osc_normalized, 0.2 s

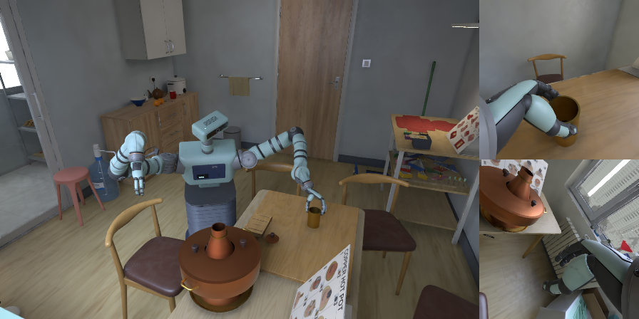R 620 -279 1053, 0 0 -100, 100 1 0, 41, tips 13 12 104, 18 66 106, 3 66 105. L 585 483 843, 57 -30 -77, -46 -89 0, 52, tips 13 -7 105, 17 -71 105, 3 -71 105. Base. Camera 1701 -13 1658, -90 11 -42, 13 99 -1

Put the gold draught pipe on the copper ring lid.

[0.001, 0.002, 0.000, 0.000, 0.000, 0.000, -0.03, 0.000, 0.000, 0.000, 0.000, 0.000, 0.000, 0.000, 0.000, 0.000, 0.009, -0.001, 0.100, 0.000, 0.000, 0.000, 0.08, 0.000, 0.000, 0.000, 0.000, 0.000, 0.000, 0.000, 0.000, 0.000, 0.000, 0.000, 0.000]
